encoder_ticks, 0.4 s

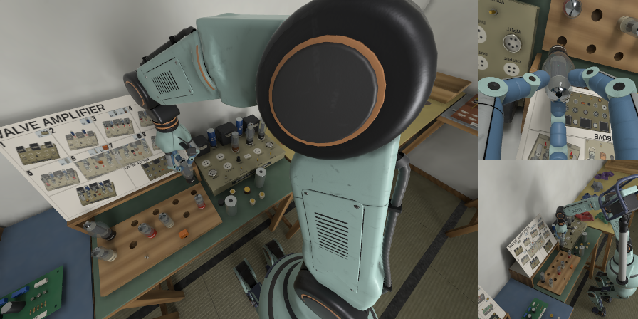R joints -20 9 95 -4 67 -54, 424 154 218, -1 0 -100, 24 97 0, 25, tips 0 -19 145, 18 10 146, -19 11 146. Torso joints 184. Base. Camera 43 170 629, 55 -34 -77, -52 -85 0
1815,2146,3126,2005,2810,1429,25,0,-19,145,18,10,146,-19,11,146,184,0,0,2048

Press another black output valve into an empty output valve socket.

1958,2173,3082,2027,2821,1280,10,0,8,129,-19,-9,117,18,-11,117,184,0,0,2048
